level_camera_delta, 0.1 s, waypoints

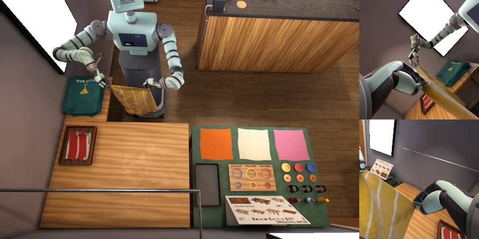R -378 1023 621, 54 83 -14, 7 -21 -98, 0, tips 13 37 102, 16 45 105, 4 43 103. L -146 1024 617, -47 88 5, 88 47 -9, 0, tips 13 -36 103, 17 -46 105, 4 -43 103. Base. Camera 1495, 4 93 37, 100 -4 0

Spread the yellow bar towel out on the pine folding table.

R500501500499500499500t502513494i500490495m500499500 L500500500500499500501t502488494i500510496m500502499 B500500500
